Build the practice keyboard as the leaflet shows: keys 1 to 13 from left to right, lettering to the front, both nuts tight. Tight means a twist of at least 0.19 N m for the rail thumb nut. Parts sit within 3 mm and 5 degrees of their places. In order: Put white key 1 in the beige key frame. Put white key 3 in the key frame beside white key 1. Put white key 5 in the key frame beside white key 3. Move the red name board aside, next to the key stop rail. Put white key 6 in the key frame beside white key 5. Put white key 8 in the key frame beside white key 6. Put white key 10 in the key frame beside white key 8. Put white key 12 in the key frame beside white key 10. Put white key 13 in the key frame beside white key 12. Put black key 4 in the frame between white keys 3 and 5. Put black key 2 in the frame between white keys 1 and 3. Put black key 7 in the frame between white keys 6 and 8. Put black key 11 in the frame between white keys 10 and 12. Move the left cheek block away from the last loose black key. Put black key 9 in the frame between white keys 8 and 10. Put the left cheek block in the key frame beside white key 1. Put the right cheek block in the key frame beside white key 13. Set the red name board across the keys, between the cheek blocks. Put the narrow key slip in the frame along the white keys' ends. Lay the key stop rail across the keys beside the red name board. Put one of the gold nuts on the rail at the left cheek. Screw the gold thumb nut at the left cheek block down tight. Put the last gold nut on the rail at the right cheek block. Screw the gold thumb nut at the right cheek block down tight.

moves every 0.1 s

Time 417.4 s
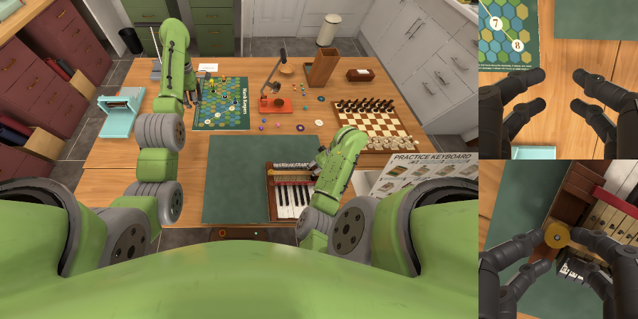C563 R587672323499600503412500453024t518479647i518519647m482517646r482484647e552622254 L448627383500600500500500400027t518522647i518479647m482479647r482522647e447582307 E500563

Ri500501500m500496500r500505500
Rm500496500r500505500
Rm500496500r500505500
Rm500496500r500505500
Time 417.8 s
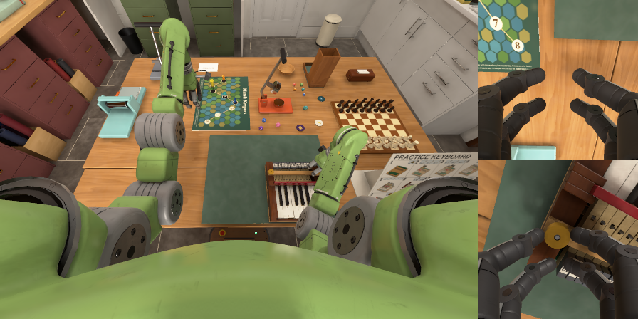C563 R587672323499600503412500453025t518479647i518520647m482513646r482490647e552622254 L448627383500600500500500400027t518522647i518479647m482479647r482522647e447582307 E500563

Rm500496500r500505500
Rm500495500r500505500
Rm500495500
Rm500495500
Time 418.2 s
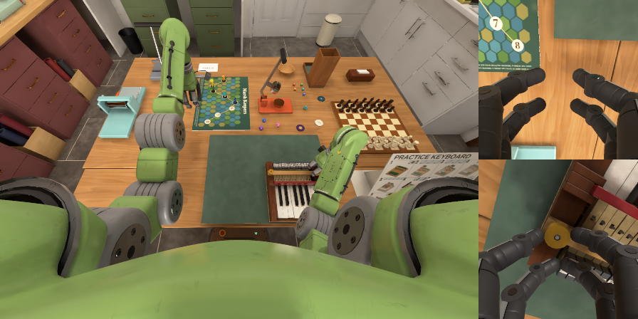C563 R587672323499600503412500453025t518479647i518520647m482508647r482494647e552622254 L448627383500600500500500400027t518522647i518479647m482479647r482522647e447582307 E500563

Rt500504499i500494498m500495498r500506497
Rt500514495i500481493m500483491r500519490
Rt500522491i500470486m500472482r500530481
Rt500524489i500467483m500469479r500533478
Rm500469480
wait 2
Rt500512496i500483494m500483492r500518491
Rt500499500i500499500m500499500r500501500
Ri500501500m500501500r500499500
Rt500499500i500501500m500501500r500499500
Rt500499499i500501499m500501499r500499499
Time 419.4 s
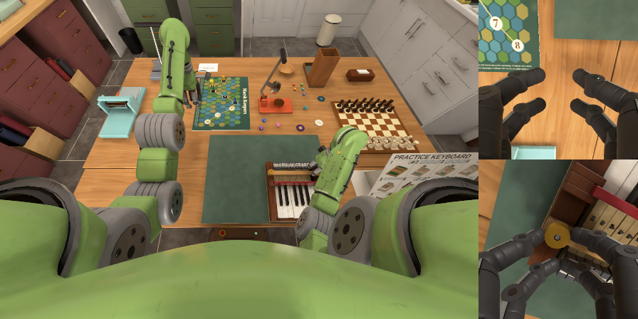C563 R587672323499600503412500453024t519479646i518520646m482509646r482494647e552622254 L448627383500600500500500400027t518522647i518479647m482479647r482522647e447582307 E500563

Rt500498499i500502499m500502499r500498499
Rt500494500i500506500m500510500r500491500
Rm500512500r500485500
Rt500497501i500503501m500511501
Rt500501500i500500501r500491500
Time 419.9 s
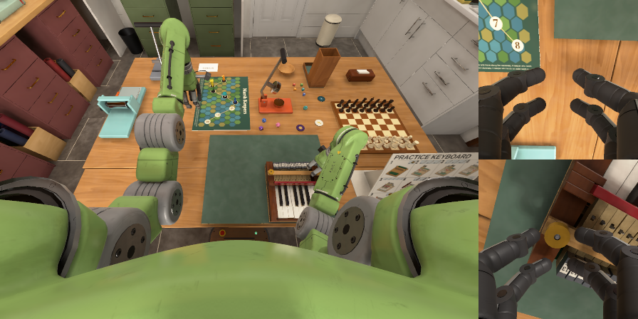C563 R587672323499600503412500453034t519474646i518525646m482519646r482482646e552622254 L448627383500600500500500400027t518522647i518479647m482479647r482522647e448582307 E500563

R500499499500504500500t500503500i500497500
R501499500500511500500t500504500r500498500
R502499500500516500500
R503500500500518500500t500501500i500499500
